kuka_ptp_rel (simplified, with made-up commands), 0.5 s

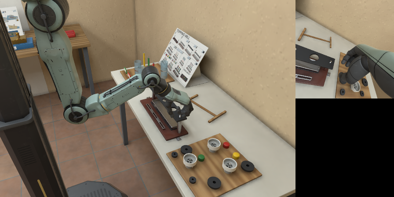R joints 17 -3 122 1 -81 0, 527 -109 182, 3 1 -100, 96 -28 2, 32, tips 20 31 148, 31 82 150, 8 82 149, -13 48 79. Torso joints 728. Base. Camera 54 -868 898, 32 75 -58, 92 -40 -2

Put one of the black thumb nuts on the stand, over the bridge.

PTP_REL {A1 15.20, A2 1.02, A3 -6.18, A4 3.95, A5 5.27, A6 -6.54}
GRIP(36.0)
